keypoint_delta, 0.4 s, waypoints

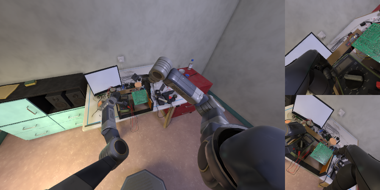R 24 398 436, 0 100 0, -31 0 95, 96, tips 15 -12 123, 21 106 124, 4 106 125, -13 107 122, -28 104 102. L -202 630 564, 1 93 38, -2 38 -92, 0, tips 21 -44 80, 17 -49 123, 6 -44 74, -10 -40 66, -22 -38 60. Camera 781, 0 71 70, 100 0 0

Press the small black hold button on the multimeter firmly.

R500500500501500500501500500 L482434457500500498500501498t500500500i499500501m500500500r500500500l499500501
